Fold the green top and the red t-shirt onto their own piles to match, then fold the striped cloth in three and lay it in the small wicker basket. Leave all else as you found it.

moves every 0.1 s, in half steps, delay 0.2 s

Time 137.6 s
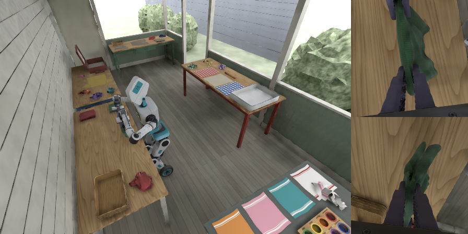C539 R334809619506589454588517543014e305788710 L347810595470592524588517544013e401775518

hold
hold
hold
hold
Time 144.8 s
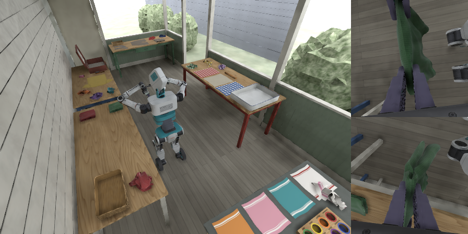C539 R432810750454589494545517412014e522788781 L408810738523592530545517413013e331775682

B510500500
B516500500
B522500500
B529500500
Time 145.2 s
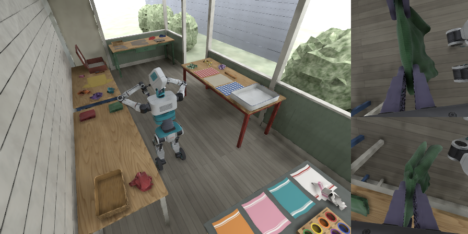C539 R431810753454589495544518412014e522788782 L407810740523592531545517412013e331775684

B535500501
B540500501
B545500501
B549500501
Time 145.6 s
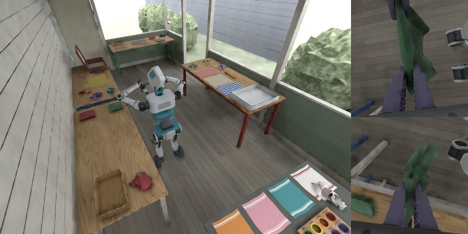C539 R425810765454589494544518412014e516788793 L401810752523592530545517413013e325775694

B554500501
B558500501
B562500501
B565500501
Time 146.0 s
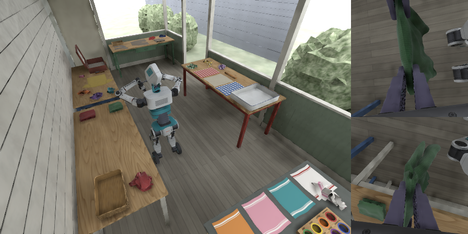C539 R413810787454589494545518412014e503788818 L389810774523592531546517413013e313775719

B568500501
B570500501
B572500501
B573500501
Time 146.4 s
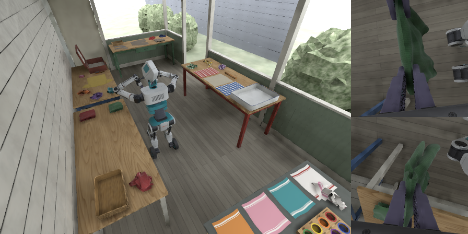C539 R400810814454589494545517412014e489788844 L375810800523592531546517413013e299775744

B573500501
B573500501
B572500501
B571500501
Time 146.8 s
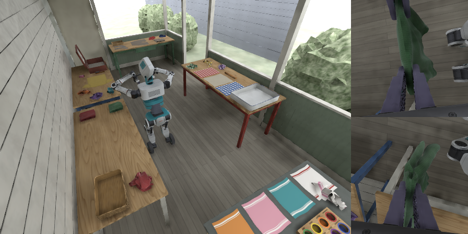C539 R386810838454589494545517413014e478788866 L362810825523592531546517413013e288775765

B569500501
B567500502
B564500502
B561500501
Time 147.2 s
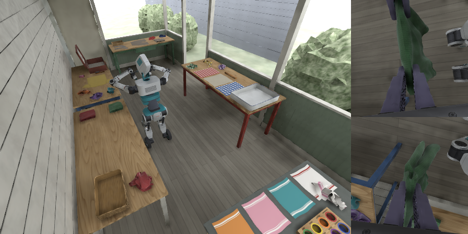C539 R372810866454589494546517413014e463788893 L348810852523592531546517413013e274775793

B558500500
B554500501
B549500501
B543500501
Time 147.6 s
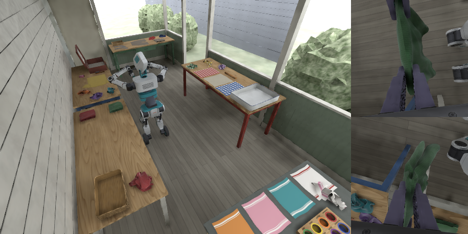C539 R359810889454589494546517413014e450788918 L335810876523592531547517413013e261775816

B538500500
B533500500
B527500501
B520500501
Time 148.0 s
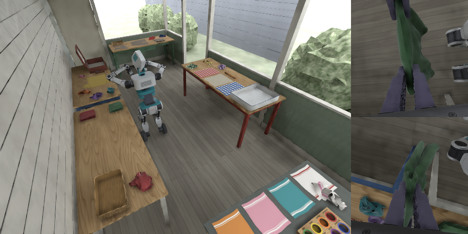C539 R350810907454589493546517413014e439788938 L326810893523592531547517413013e250775836

L501498497 B514500500
B508500500
hold
B500500505
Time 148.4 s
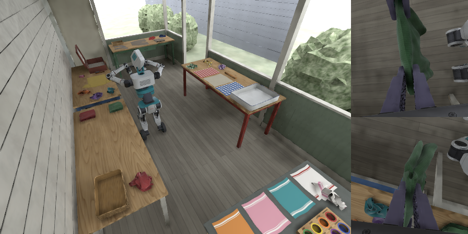C539 R347810912454589493546517413014e436788943 L322810899523592531547517413013e247775841

B500500512
B500500519
B500500525
B500500532
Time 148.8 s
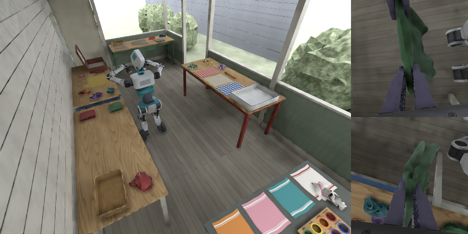C539 R345810912454589492548518414014e434788945 L321810898522592531549517415013e247775840

R499498498 L499500498 B501500538
B501500544
B500500550
R500500500500500500500 B500500555
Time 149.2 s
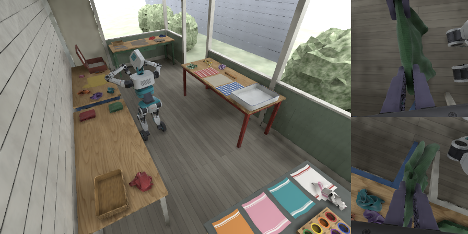C539 R336809908455589488557517419014e423788950 L314810892519592533557517420013e246775828

B500500560
B500500565
B500500570
L499498498 B500500573
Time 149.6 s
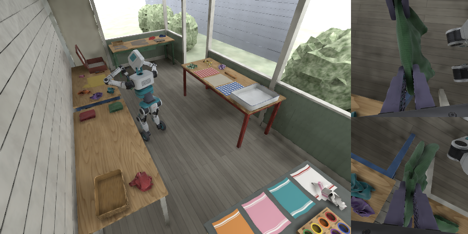C539 R321810899459589479571517432014e395788957 L302810878512592536572517433013e249775800

B500500576
R500500500500498500500 B500500579
B500500581
L499500498500498500500 B500500582
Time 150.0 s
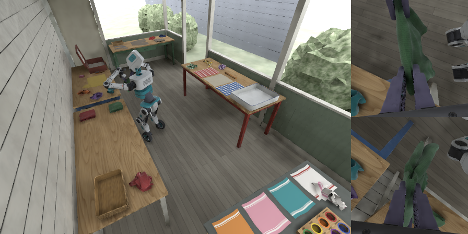C539 R308810886464589471583517448014e373788959 L294810863505592538584517448013e256775779

B500500584
B500500585
B500500584
B500500583
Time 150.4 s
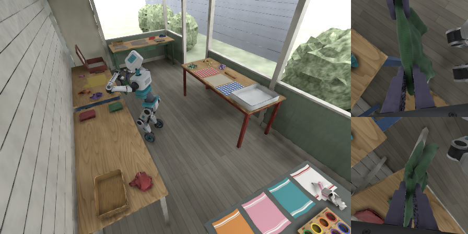C539 R295810868472589463594517471014e341788954 L288810841495592538594517471013e272775751

B500500582
B500500581
B500500579
B500500576
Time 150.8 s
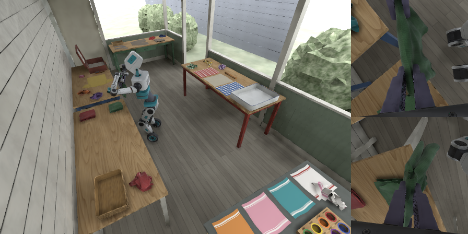C539 R288810844484589457599517498013e303788937 L288810816484592535598517499013e301775722

L501500502 B500500572
B500500569
B500500565
B500500560
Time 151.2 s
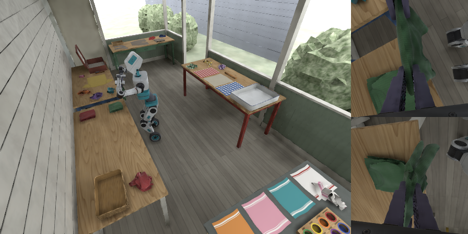C539 R286810826493589454597517518013e286788923 L292810799478592531597517518013e320775711

B500500554
B500500549
B500500543
B500500537
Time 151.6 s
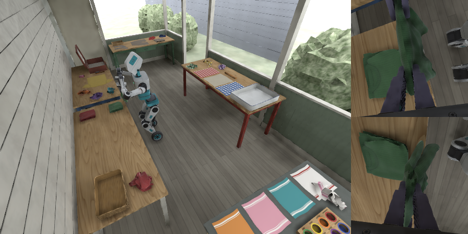C539 R288810810501589454592517534013e270788905 L298810785472592527592517535013e343775703

B500500531
B500500525
B500500518
R499500503 L498500501 B500500511
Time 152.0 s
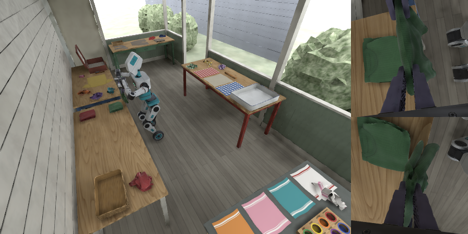C539 R291810800506589454588517545013e260788890 L304810776470592523587517545013e360775700

hold
hold
hold
hold
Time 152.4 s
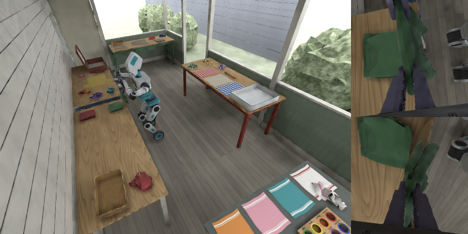C539 R291810799507589454587517547013e259788888 L305810775469592523586517547013e362775700

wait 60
R475502490496500509500 L474502488496500509500
R447504479490500518500 L446506477490500518500
R437506473488500522500 L435506474488500522500
R438506475488500522500 L435504474488500522500
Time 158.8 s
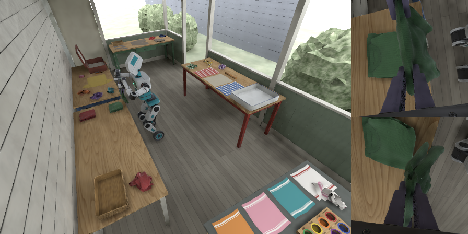C539 R288810797503588452586522546013e259789888 L301810773465591521586522546013e362775700

R439504477489500523500 L437504473489500523500
R438504475489500523500 L437506473489500523500
R438504475489502523500 L438504472489500523500
R438504475488502522500 L438504475489500523500
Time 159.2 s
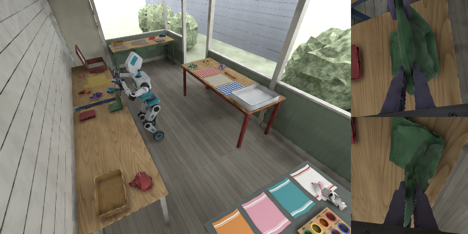C539 R272811791487582444580542543013e260792891 L285812767449585512580542542013e360778700

R440504476488500522500 L437502473489500523500e501510497
R440504476488500522500 L437502473488500522500e499506498
R439502477489502523500 L438502472488500522500
R439502477489502523500 L439504474489502523500
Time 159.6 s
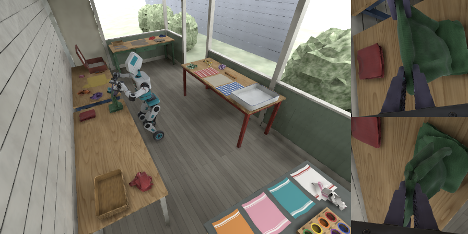C539 R261812787476575438574555539013e260795893 L273812762438578507574556538013e359780700

R440502476488502522500 L439504474489502523500
R440502476488500522500 L439502474489500523500
R439502477489500523500 L438502475488500522500
R444502478488502522500 L443502476489500521500
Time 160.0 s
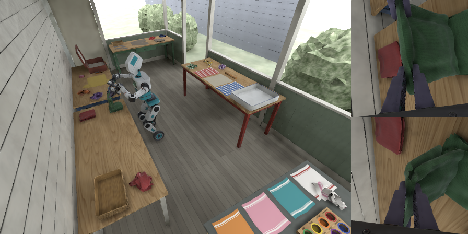C539 R247813781464565433564569533013e261799895 L259813756426567501564570532013e358783700

R466500486492502514500 L466500486494500513500
L490500495
L502498499499500503500
R501498502498500501500 L502498499
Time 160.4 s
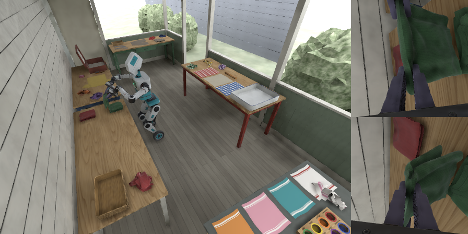C539 R238814777456556430555578528013e262803895 L250814752419558498556578528013e356787701

hold
R500500500
hold
hold
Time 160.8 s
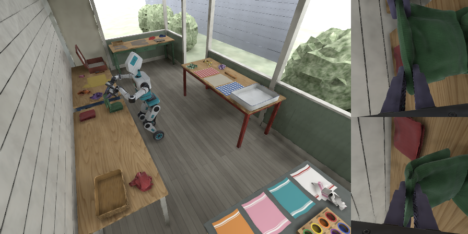C539 R238813778456555429555579527013e262803895 L250814752419558498555579527013e356788701

hold
hold
hold
hold
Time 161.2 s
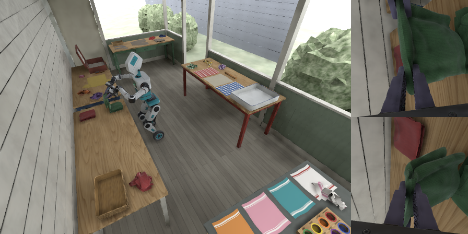C539 R238814778456556429555579527013e262803895 L250814752419558498555579528013e356787701

hold
hold
hold
hold
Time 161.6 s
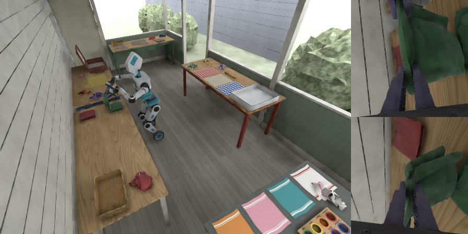C539 R238814777456556429555579527013e262803895 L250814752419558498555579528013e356787701

hold
hold
hold
hold
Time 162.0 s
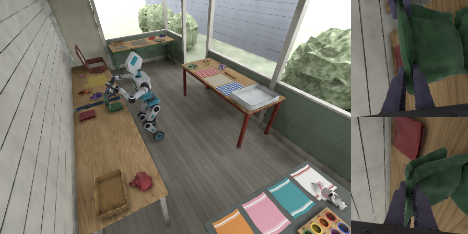C539 R238814777456556429555579527013e262803895 L250814752419558498555579528013e356787701

hold
hold
hold
hold
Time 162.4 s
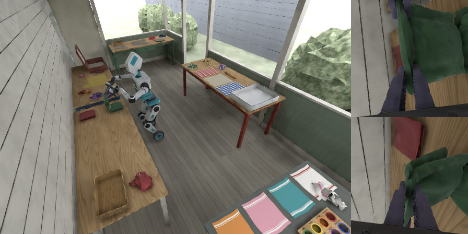C539 R238814777456556429555579527013e262803895 L250814752419558498555579528013e356787701

hold
hold
hold
hold
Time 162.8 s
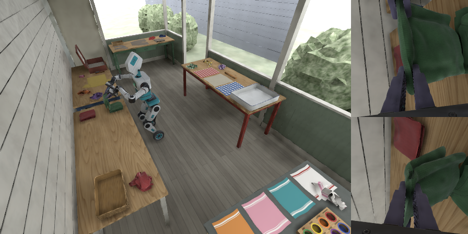C539 R238814777456556429555579527013e262803895 L250814752419558498555579528013e356787701

hold
hold
hold
hold
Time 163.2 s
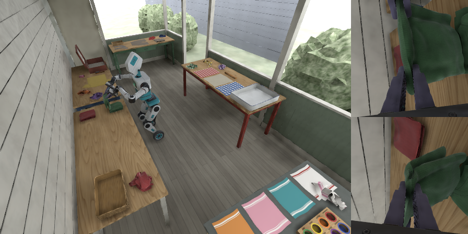C539 R238814777456556429555579527013e262803895 L250814752419558498555579528013e356787701

hold
hold
hold
hold
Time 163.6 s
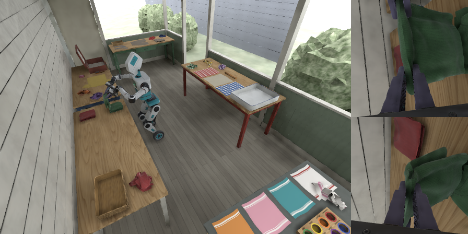C539 R238814778456556429555579527013e262803895 L250814752419558498555579528013e356787701

hold
hold
hold
hold
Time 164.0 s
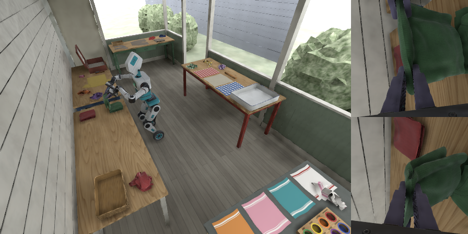C539 R238814777456556429555579527013e262803895 L250814752419558498555579528013e356787701

hold
hold
hold
hold
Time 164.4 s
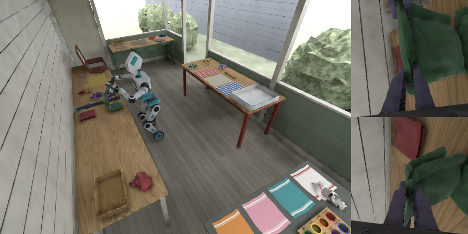C539 R238814777456556429555579527013e262803895 L250814752419558498555579528013e356787701

hold
hold
hold
hold
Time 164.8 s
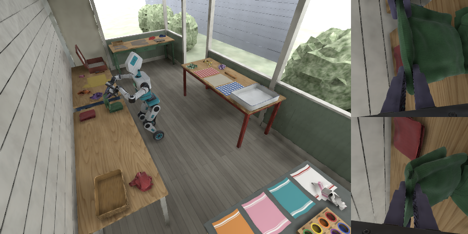C539 R238814777456556429555579527013e262803895 L250814752419558498555579528013e356787701

hold
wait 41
R491508496 L491510496
R482518494 L484518493
R479524492 L480524491
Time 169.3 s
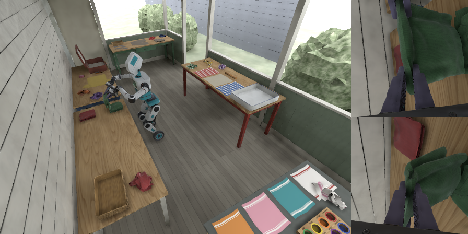C539 R237814777456555429555579527013e262803895 L249814752419558498555579528013e356788701

R480522491 L480522491
R481522493 L480522491
R482522494 L482522494
R491524496 L491524496
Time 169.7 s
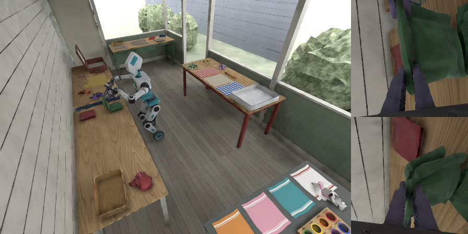C539 R233818776456556429555579527013e262805895 L245819750419558498555579528013e355790701

R499522498 L499522498
R504520502e504506510 L503520501
R505520504e504502510 L507520503
R515514509 L517514508
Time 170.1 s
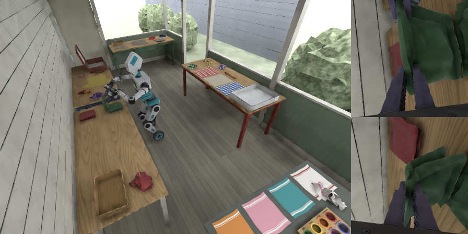C539 R232824775456556429555579527013e263807895 L244824750419558498555579527013e354793702

R528506515 L529506513
R535502519 L534502517
R534502517 L534502517
R534502517 L534504517
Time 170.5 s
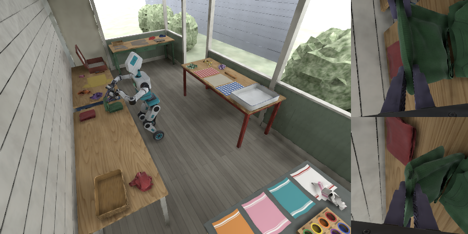C539 R236826777456555429555579527013e264808897 L248826752418558498555579527013e356795701

R534502517 L534504517e512496493
R534508517 L534508517
R531514516502500499500 L531512516501500497500
R530516514 L530516514
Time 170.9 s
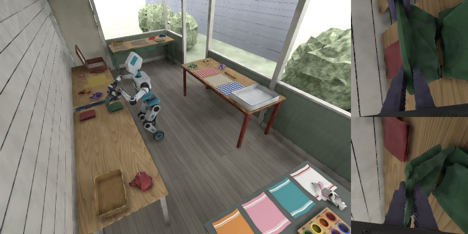C539 R244827781456555429555579527013e265809901 L256828756418558498555579528013e359795700

R530516514501500497500 L530516514501500497500
R531516516501500497500 L530516514501500497500
R528514515502500499500 L528514515501500497500
R517508508502500499500 L517510508
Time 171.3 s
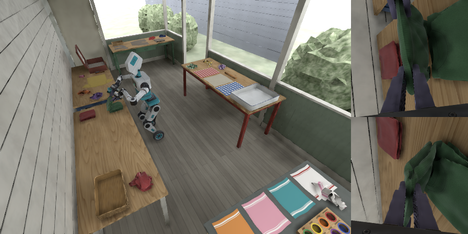C539 R250831784457557430557577528013e266810903 L262831759420559498557577528013e360796699

L507504503
R500500500
hold
hold
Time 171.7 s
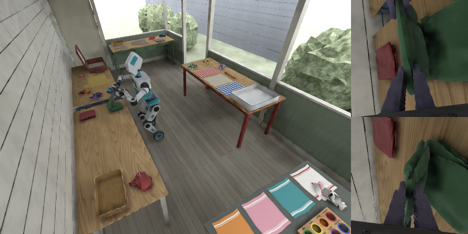C539 R253832786458558430558577529013e267811904 L265832761420560498558577528013e360797699

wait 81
R500500500
Re501492502 Le503494498
R500502500e503488505 Le504490500
Re506486506 L500502500e504490500
Re506486506 Le504490500
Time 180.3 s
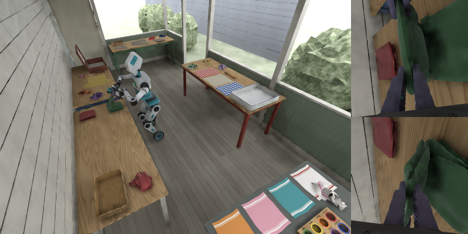C539 R253832786458558430558577529013e267810904 L265832761420560498557577528013e360796699

Re508482505 Le506488501
Re509480506 Le506484501
Re509478506 Le506482501
Re510480505 Le506484501
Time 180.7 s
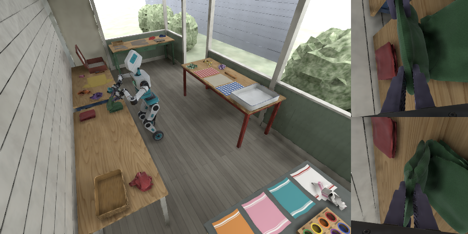C539 R253832786458558430558577529013e268807905 L265832761420560498558577528013e361794699

Re510478505 Le507484503
Re509478504 L500498500e507484503
Re507482503 Le506486501
R500498500e507486503 Le506488501
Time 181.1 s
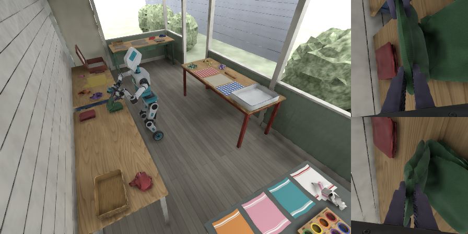C539 R253832786458558430558577529013e270802907 L265833761420560498558577528013e362790700

Re506488501
hold
hold
L500498500
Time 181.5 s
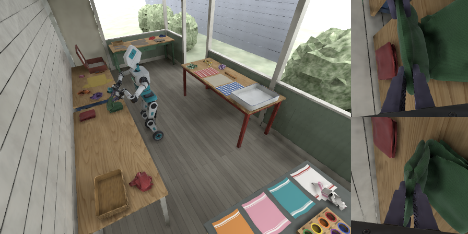C539 R253832786458558430558576529013e272798907 L265832761420560498558577528013e362787700

hold
hold
hold
hold
hold
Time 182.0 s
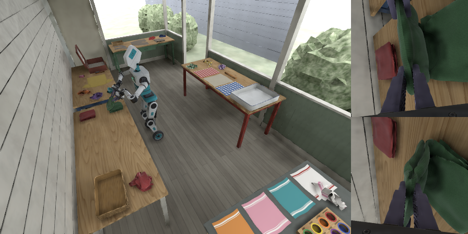C539 R253832786458558430558577529013e272798907 L265832761420560498558577528013e362787701

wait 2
R511510507502500499500 L512510504502500499500
R523520511502500496500 L525520510504500495500
R529526513501500494500 L529526513504500495500
R527526514501500494500 L528526511502500496500
R527526514502500496500 L528526511502500496500
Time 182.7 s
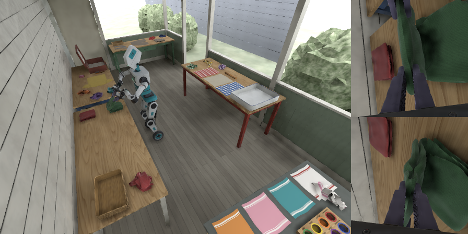C539 R256835787459559431559575529013e272799908 L268835762422562500559575530013e363788700

R527526514502500496500 L529526513503500493500
R523524511502500496500 L526526512
R521526511502500496500 L521524511502500496500
R521526511 L520526509
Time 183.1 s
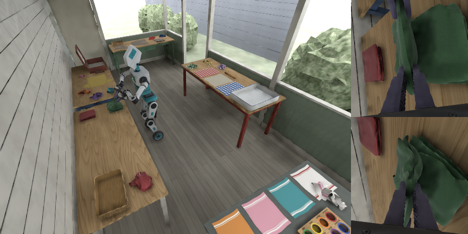C539 R263841790461562432562572531013e275802910 L275842765424565501562572531013e366792701

R521526511501500497500e520520509 L521526511501500497500
R521524508e547556511 L521524511501500497500
R521524508502500499500e581592509 L521524511502500496500
R521526511502500496500e600602507 L521528511
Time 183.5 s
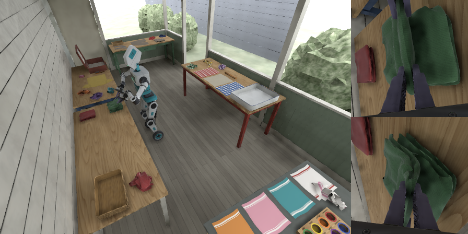C539 R267846792463564432564570531013e277804911 L279847767426567502564570532013e367794701

R519528512e611594498 L521530511502500496500
R519530512503502498500e624588487 L521530511502500496500
R517530513503502498500e629578477 L520526509502500496500
R512522509e587546482 L513518506
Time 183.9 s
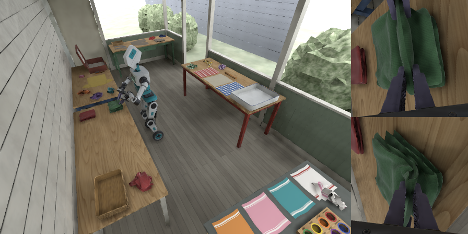C539 R271852794465565433565568532013e297824912 L283853769427569503565568533013e369798702

R506512506e533516492
Re502504496 L506508501501500494500
L506508501
hold
